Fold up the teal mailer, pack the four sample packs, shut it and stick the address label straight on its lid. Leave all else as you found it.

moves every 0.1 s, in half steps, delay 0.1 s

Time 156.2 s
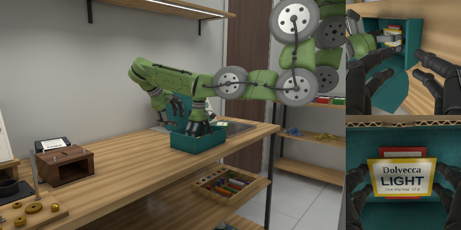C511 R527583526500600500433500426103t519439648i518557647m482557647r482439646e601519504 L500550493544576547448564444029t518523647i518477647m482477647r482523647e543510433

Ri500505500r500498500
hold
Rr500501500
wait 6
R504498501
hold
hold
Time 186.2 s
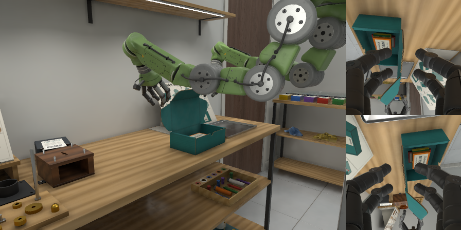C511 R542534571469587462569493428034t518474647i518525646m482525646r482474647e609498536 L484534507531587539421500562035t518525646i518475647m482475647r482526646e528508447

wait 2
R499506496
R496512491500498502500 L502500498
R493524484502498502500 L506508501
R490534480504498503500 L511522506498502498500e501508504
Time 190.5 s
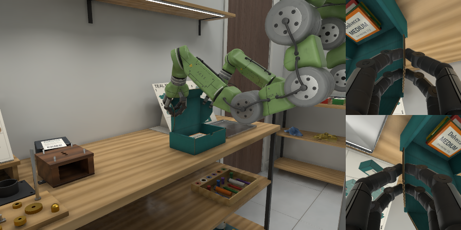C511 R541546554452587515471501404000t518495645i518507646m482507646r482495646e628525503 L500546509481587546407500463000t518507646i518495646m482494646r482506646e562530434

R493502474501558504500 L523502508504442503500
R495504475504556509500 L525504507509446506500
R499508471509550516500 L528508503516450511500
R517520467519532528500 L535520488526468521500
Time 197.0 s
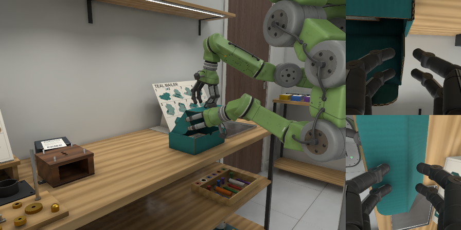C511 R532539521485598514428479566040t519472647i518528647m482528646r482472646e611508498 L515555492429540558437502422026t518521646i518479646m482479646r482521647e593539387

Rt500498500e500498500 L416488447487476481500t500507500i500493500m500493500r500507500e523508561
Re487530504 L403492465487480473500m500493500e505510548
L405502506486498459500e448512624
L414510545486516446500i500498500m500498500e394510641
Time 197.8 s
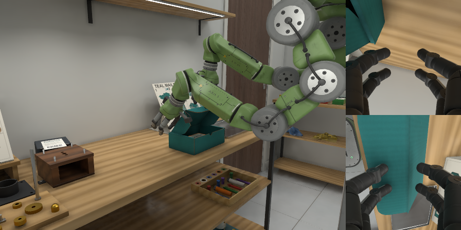C511 R532539521485598514428479566042t518470647i518528647m482528646r482472646e609511498 L486562499475582551436526427040t518528646i518472646m482472646r482528647e563536428

Rt500501500 L462530538489528443500
L462528538489524449500
L466524538490520455500
Rt501501500 L471518533491516464500
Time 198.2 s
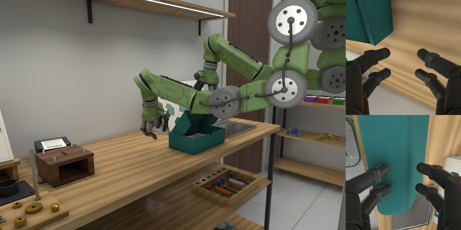C511 R532539521485598514428479566041t518471647i518528647m482528646r482472646e609511498 L479568507517588545437545437040t518528646i518472646m482472646r482528647e535521442

L479510523494512477500
L492502511496506489500
Rt500501500
hold
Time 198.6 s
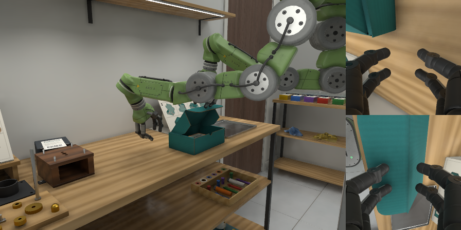C511 R532539521485598514428479566040t519472647i518528647m482528646r482472646e610511498 L476570510530586541439550439040t518528646i518472646m482472646r482528647e525514447

hold
hold
hold
L500500502
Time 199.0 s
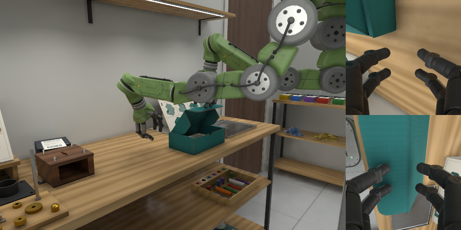C511 R532539521485598514428479566040t518472647i518528647m482528646r482472646e609511498 L476570510530586541439550438040t518528646i518472646m482472646r482528647e526514447

Rt500500499
hold
L504498501
Rt500499500
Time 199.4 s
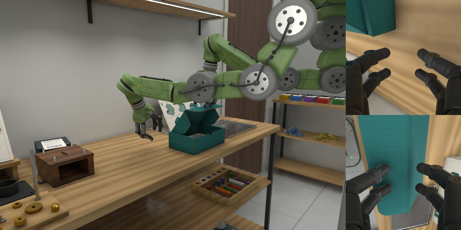C511 R532539521485598514428479566039t518473646i518528647m482528646r482472646e609511498 L476570510530586541439550438040t518528646i518472646m482472646r482528647e525514447

hold
R507506497r500499501 L511500508
R512516492t500499501 L523502521
R517528487 L541506540
R519534483 L556508558
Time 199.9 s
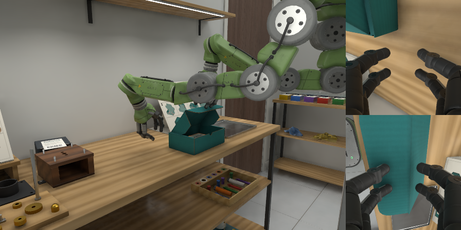C511 R533541520485598514428479566040t518472646i518528647m482528646r482473646e612514497 L478571513530586541439550438040t518528646i518472646m482472646r482528647e528515449

R517536487 L566510568
R511534494 L568510570
R504530499505500505500r500497501 L568512570
R502530502512500512500 L564512567
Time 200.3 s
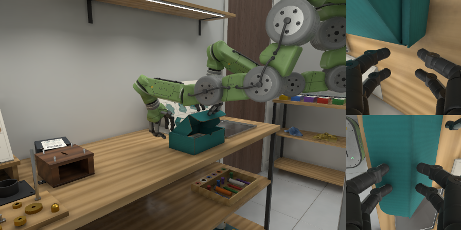C511 R535548517484598515428479566040t518472647i518528647m482528646r482473647e615519496 L492573527529587541439550438040t518528646i518472646m482472646r482528647e535518454

R497528504515500517500 L559510552
R495526507513500517500 L552508536502500500500
R492522509508500510500 L539506522
R490516508t500501500r500502500 L528506512
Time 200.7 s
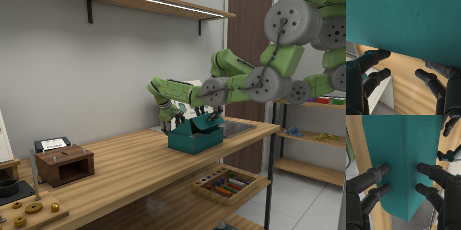C511 R534554519475594523431466563041t518471647i518528647m482528646r482469647e620526494 L503575538529587541439550439039t518529646i518473646m482472646r482528647e540520457

R493516503503500505500 L518504503t500499500i500498501
R500518498508500512500r500504499e520530494 Le504502499
R509520494513502517500 Lt500498500i500498501
R514522490517502519500t500503499r500504499
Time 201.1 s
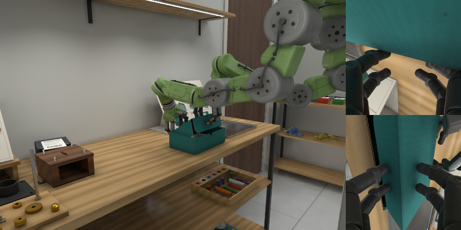C511 R533557519470592527432460562041t518471647i518528647m482528646r482470647e624531493 L505576539530586541438550439040t518529647i518473647m482472646r482528647e541520458

R514522490519500520500 Li500498500
R514524489519500520500
R512522490519500520500m500499501
R510518492515500517500t500501500
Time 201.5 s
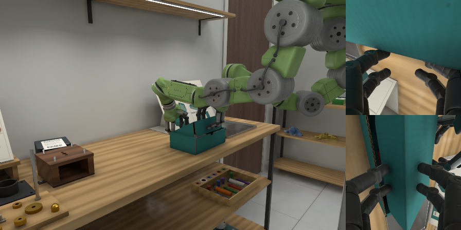C511 R536561517459583538439444556041t518473646i518530647m482529646r482472646e635537491 L506576539530586541439550439040t518528646i518472647m482472646r482528647e541520457

R507510493510500510500i500498499m500498500
Rt500501501i500497500
R500502500502500502500m500496499
Rt500500501r500501501
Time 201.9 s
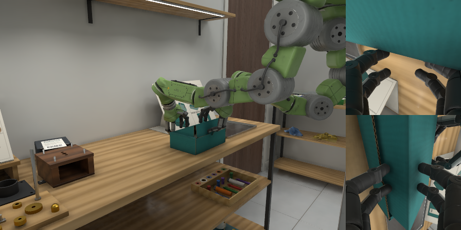C511 R537563516454578543443437552041t518473647i518529647m482529647r482472646e639539491 L506576539529586541439550439040t518528646i518471647m482472646r482528647e541520457

Ri500497499
R500500500500500500500i500497499
R505500497495500495500i500497499m500497499 Li500500501
R509500494490500490500 Li500501500
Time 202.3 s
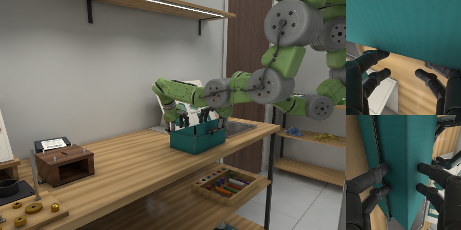C511 R537563516454578543442437553041t518472647i518528647m482529647r482472647e638539491 L506576539529586541439550439040t518528646i518471647m482472646r482528647e541520457

R512506492480500478500t500501499 Li500501500
R512514490470500466500r500501499 L500498498
R510520492466500463500m500496500r500500499 L491490494t500501500
R507526493468500465500t500499500i500497500r500499500 L478480488t500502500i500499500m500499500r500502500
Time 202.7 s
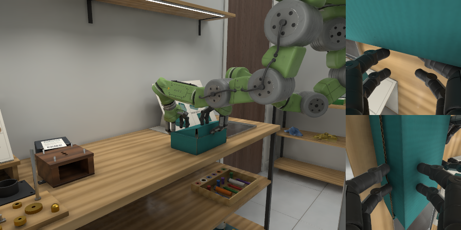C511 R539565514469591528433458561039t518473646i518528646m482528646r482473647e629533492 L506576539529586541439550439040t518527646i518472647m482472646r482528647e541520457

R505524495476500475500 L459464482496492499500t500508500i500493500m500493500r500507500
R505518497487500485500r500499500 L443452477492480498500t500513500i500488500m500488500r500513500
R504510499 L443454479486468499500t500513500i500487500m500487500r500513500
L454464483482456499500
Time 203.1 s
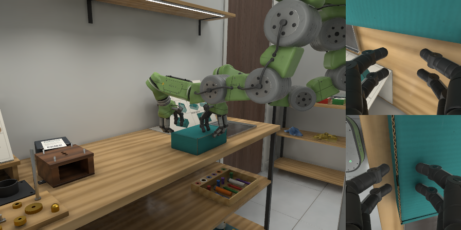C511 R540570513484598515428479566038t518472646i518526646m482527647r482472647e624530494 L494567534525588540448547428061t518539647i518462647m482462646r482538647e536514457

R504488499i500499500m500498499 L461472489482450499500e493484505
R504468503500498498500t500501500i500498500m500496499r500502500 L463476491484448499500e493488507
R501452525499482494500t500505500i500497500m500497500r500505500e477482512 L463476493486448499500
R502450551500462490500 L463476491488448500500
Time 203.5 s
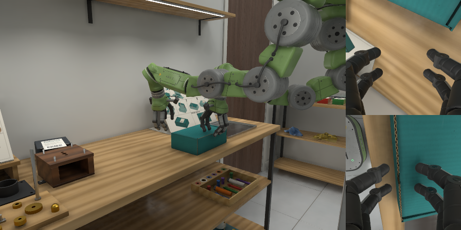C511 R541565515486598514424480562035t518473646i518525646m482524646r482474647e622528494 L485562532512593536480537409069t518543647i518458647m482458646r482542647e535511458

R503460568499448485500t500505499i500492498m500493499r500507498 L463478491490448500500
R503466572499444485500t500501500i500499500m500500501r500501500 L461474491489448502500
R504472574498444487500m500501500 L463476491491448502500
R504472574498444487500 L465476491493446503500
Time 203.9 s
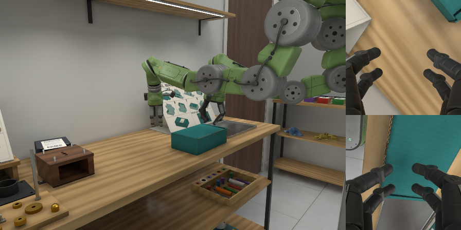C511 R541558528491599508406488532028t518477646i518521646m482521646r482478646e615523501 L477558531500595531512531406069t518543647i518458647m482458646r482542647e534507459

R505472572498444487500m500501500e468458539 L465476491495446503500e497492506
R505472572496442489500 L465476491497448504500
R505474572496442491500 L471482492499458504500
R505476572496444491500 L481488494499472504500
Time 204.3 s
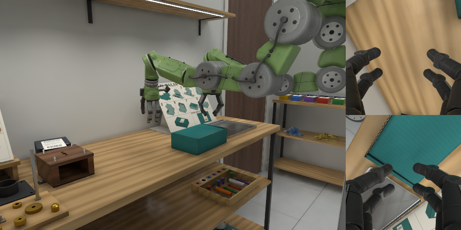C511 R542553544497600502400497491030t518477646i518522646m482523646r482477646e608515510 L469553529487596526546529416069t518543647i518458647m482458646r482542647e533505460

R505474572494444491500 L491492496500484502500
R506472573493444493500
R507472571493444495500
R505472568491444494500
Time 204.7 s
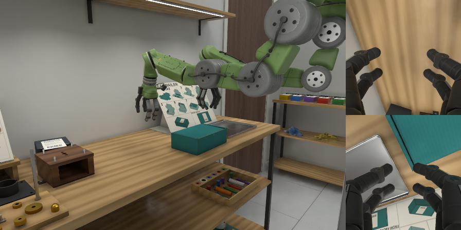C511 R543547559503600497413501451030t518477646i518523646m482523646r482477646e601507521 L467552529484596525554529421069t518543647i518458647m482458646r482542647e533504461

R504476556493454497500
R505484540496466499500
R504492521498482500500
L503498496
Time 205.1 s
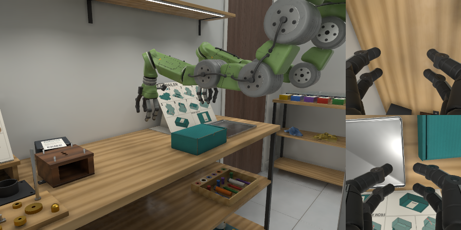C511 R544544571508599493432500426030t518477646i518523646m482523646r482477646e598501529 L467552529484596525554530421069t518543647i518458647m482458646r482542647e533504461

R502496498
hold
hold
hold
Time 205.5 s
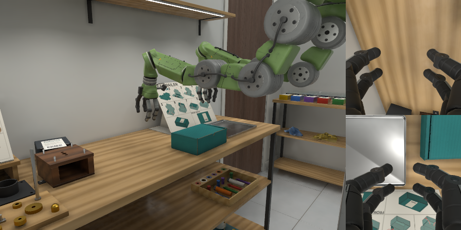C511 R544543571508599493432500426030t518477646i518523646m482523646r482477646e598501529 L467552528484596525554530421069t518543647i518458647m482458646r482542647e533504461

hold
R503498496 L503498496
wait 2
R503498496
hold
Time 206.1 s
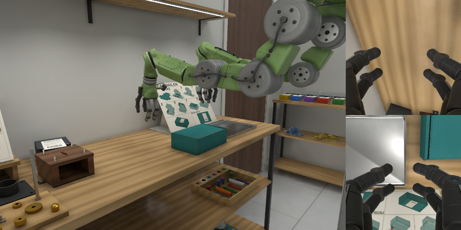C511 R544543570508599493432500426030t518477646i518523646m482523646r482477646e598501528 L467552528484596525554530421069t518543647i518458647m482458646r482542647e533505460

B500501500
B501506500
B503515500
B504524500
L493502493500500500500 B505533500
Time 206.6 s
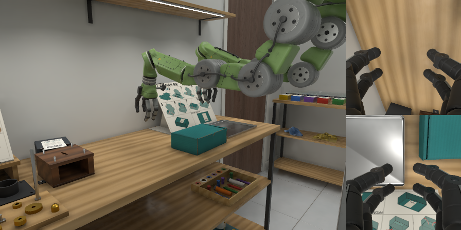C511 R540543568507599493432500426030t518477646i518523646m482523646r482477646e593501525 L463552526483596524554529421069t518543647i518458647m482458646r482542647e529505457

B506540500
B508547500
B509553500
L502498498 B509558500
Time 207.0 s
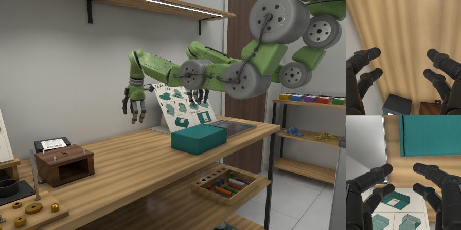C511 R526543557508599493432500426030t518477646i518523646m482523646r482477646e578501513 L449552515483596524554529421069t518543647i518458647m482458646r482542647e513505445

B509562500
B510564501
B511566501
L501498496 B511567500
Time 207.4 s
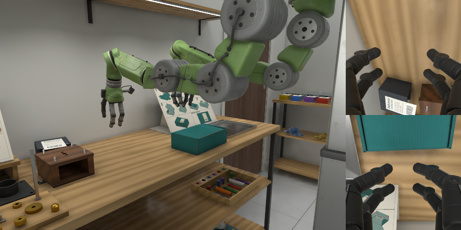C511 R505543540508599493432500426030t518477646i518523646m482523646r482477646e556501496 L428552498483596524554529421069t518543647i518458647m482458646r482542647e492505428

B511566500
B510563500
B509558500
B508554500
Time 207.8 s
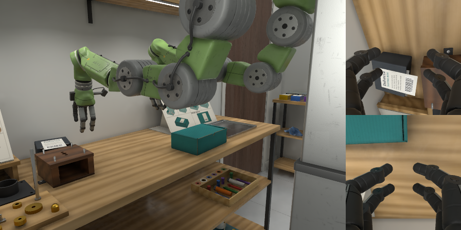C511 R482543522508599493432500426030t518477646i518523646m482523646r482477646e535501479 L406553480484596524554529421069t518543647i518458647m482458646r482542647e470505411

B508549501
B507542500
B506534500
B504526500
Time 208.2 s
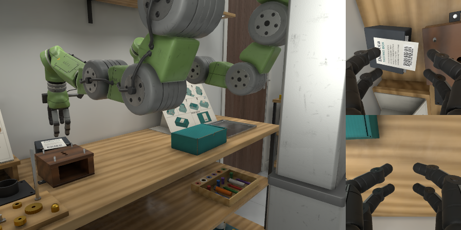C511 R467543510508599493432500426030t518477646i518523646m482523646r482477646e520501467 L390552468484596525554529421069t518543647i518458647m482458646r482542647e456505399

B503517500
B501508500
hold
hold
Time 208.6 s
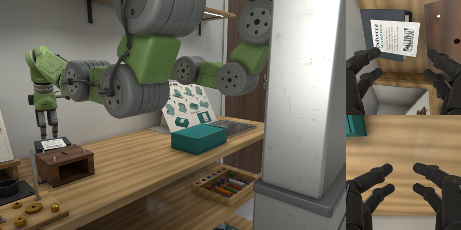C511 R462543506508599493432500426030t518477646i518523646m482523646r482477646e516501464 L385552464484596524554529421069t518543647i518458647m482458646r482542647e452505396

hold
hold
hold
L491508496
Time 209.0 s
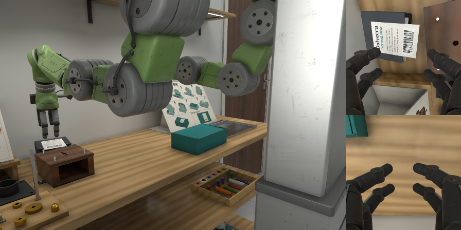C511 R462543507508599493432500426030t518477646i518523646m482523646r482477646e516501465 L386552464483596524554529421069t518543647i518458647m482458646r482542647e452505397

L480516498
L467530500500502500500
L461540501
L472542499500502500500
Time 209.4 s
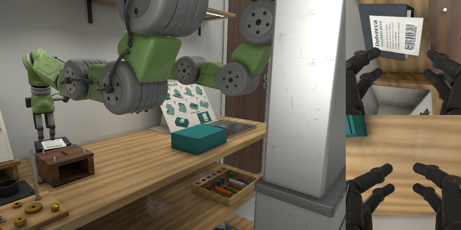C511 R462543506508599493432500426030t518477646i518523646m482523646r482477646e516501464 L380557464484596524554529421069t518543647i518458647m482457646r482543647e447504398

L488532500
L500522498
L504512499
hold
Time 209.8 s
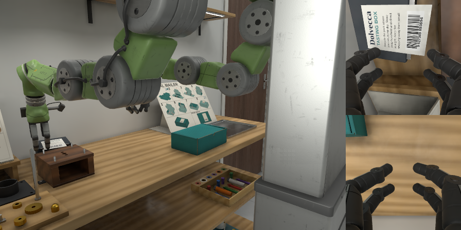C511 R462543506508599493432500426030t518477646i518523646m482523646r482477646e516501464 L377564464484596524553529420069t518543647i518458647m482457646r482543647e446505398

L502500498
hold
hold
L502500498
